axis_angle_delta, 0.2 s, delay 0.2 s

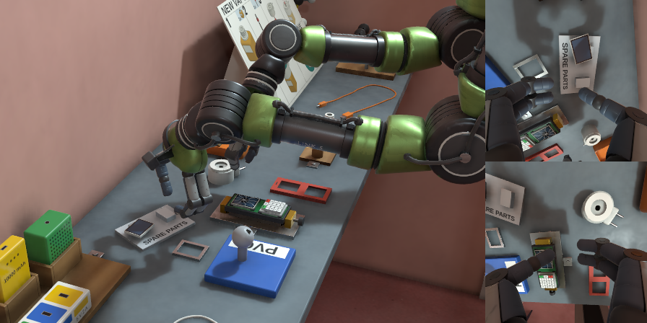R 544 100 74, 17 9 -98, 0 -100 -9, 30, tips 0 -24 129, 12 23 131, -12 23 131. L 603 252 63, 19 0 -98, 86 -49 16, 33, tips 0 26 130, 12 -25 131, -12 -25 131. Camera 157 1151 712, 30 -82 -49, -94 -35 2

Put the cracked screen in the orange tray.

right position: -3.5 5.5 -1.5; rotation: -0.44 0.90 0.00 11.1; gripper: 3.1; thumb: 0.0 0.0 0.1; index: 0.0 0.1 0.0; middle: 0.0 0.1 0.0
left position: 5.4 3.3 -2.1; rotation: -0.09 0.42 0.90 25.4; gripper: 3.3; thumb: 0.0 0.0 0.0; index: 0.0 0.0 0.0; middle: 0.0 0.0 0.0
